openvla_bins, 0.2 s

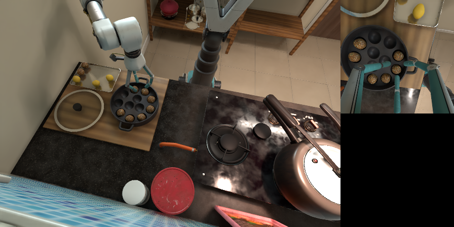R -144 -131 827, -3 45 89, 57 -73 39, 46, tips 0 -29 199, 25 14 199, -26 14 199. Base. Camera 759, 2 -46 -89

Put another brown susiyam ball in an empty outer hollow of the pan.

97 114 134 128 128 141 67 128 128 128 128 128 128 128 128 128 128 128 128
